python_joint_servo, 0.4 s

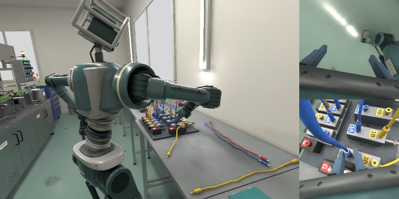R joints 73 36 -92 79 115 -51 -63, 522 -70 931, 0 65 -76, 100 0 0, 23. L joints 73 105 -146 127 -149 36 -128, 89 404 791, 0 -2 -100, 0 -100 2, 110. Torso joints 471. Base. Camera -364 -677 1332, 70 68 -22, 68 -73 -6
right.servo_j([1.276, 0.623, -1.610, 1.371, 2.010, -0.889, -1.095])
right.gripper.move(0.023)
left.servo_j([1.267, 1.826, -2.544, 2.222, -2.602, 0.627, -2.238])
left.gripper.move(0.110)
torso.move(0.471)
base.move(0.000, 0.000, 0.000)

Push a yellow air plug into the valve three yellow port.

right.servo_j([1.334, 0.689, -1.607, 1.442, 1.993, -0.932, -1.033])
left.servo_j([1.268, 1.826, -2.547, 2.221, -2.604, 0.626, -2.236])
